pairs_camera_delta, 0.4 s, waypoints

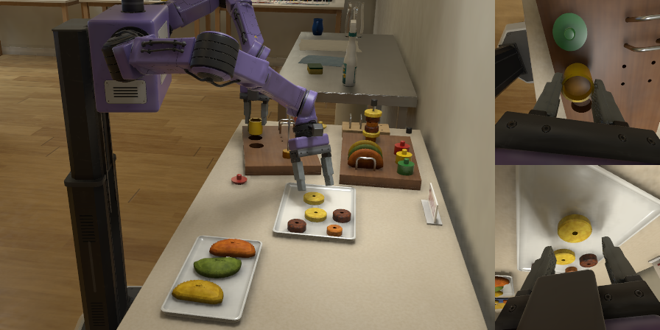R 174 48 1424, 16 99 0, 92 -15 37, 70. L 27 -145 1799, 0 92 39, 96 11 -26, 44. Base. Camera 649, 1 -92 -39

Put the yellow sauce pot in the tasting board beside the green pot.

R: position x=+0 y=-1 z=+0 | L: position x=-2 y=+11 z=-3 rotation rx=-0.3 ry=+0.1 rz=-0.2 grip=-3 | base forward=+0 left=+0 turn_left=+0.0
